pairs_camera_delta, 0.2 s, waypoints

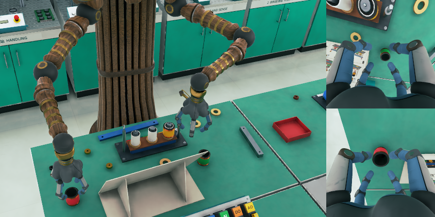R -405 349 1673, -6 75 65, 92 29 -25, 74, tips 0 -47 179, 47 0 179, 0 47 179, -47 0 179. L 144 94 1875, -6 75 66, 15 -64 75, 75, tips 0 47 179, 47 0 179, 0 -47 179, -47 0 179. Base. Camera 1478, 6 -76 -65

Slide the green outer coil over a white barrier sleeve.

R: position x=+0 y=+0 z=+0 rotation rx=+0.0 ry=-0.1 rz=+0.1 thumb thumb_x=+0 thumb_y=+0 thumb_z=+0 index index_x=+0 index_y=+0 index_z=+0 middle middle_x=+0 middle_y=+0 middle_z=+0 ring ring_x=+0 ring_y=+0 ring_z=+0 | L: position x=+54 y=+83 z=+16 rotation rx=-0.6 ry=-0.1 rz=-0.6 grip=-1 thumb thumb_x=+0 thumb_y=-1 thumb_z=+0 index index_x=+0 index_y=+0 index_z=+0 middle middle_x=+0 middle_y=+0 middle_z=+0 ring ring_x=+0 ring_y=+0 ring_z=+0 | base forward=+1 left=+1 turn_left=+0.0
